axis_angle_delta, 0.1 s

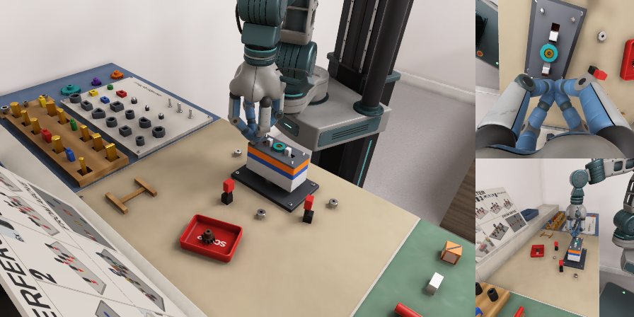R 403 282 121, 0 0 -100, 98 -18 0, 0, tips 0 -9 156, 9 0 156, 0 9 156, -9 0 156. Base. Camera 740 841 537, -38 -71 -60, -89 45 3

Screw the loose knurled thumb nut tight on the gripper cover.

position: 0.0 0.0 -0.4; rotation: 0.00 0.00 -1.00 30.0; thumb: 0.0 2.8 -1.9; index: -3.9 0.0 -3.4; middle: 0.0 -3.9 -3.4; ring: 4.0 0.0 -3.5
base: 0.0 0.0 0.0
